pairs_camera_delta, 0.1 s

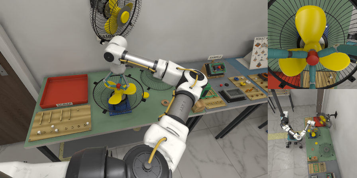R -94 -1 867, -6 69 72, -24 69 -68, 24, tips 0 -17 166, 16 9 167, -16 10 166. Base. Camera 1601, 6 -69 -72

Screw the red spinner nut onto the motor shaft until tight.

position x=+0 y=+3 z=+4 rotation rx=+0.4 ry=-5.9 rz=-6.0 grip=-15 thumb thumb_x=+0 thumb_y=+10 thumb_z=-5 index index_x=-19 index_y=-11 index_z=-13 middle middle_x=+20 middle_y=-7 middle_z=-12 | base forward=+0 left=+0 turn_left=+0.0
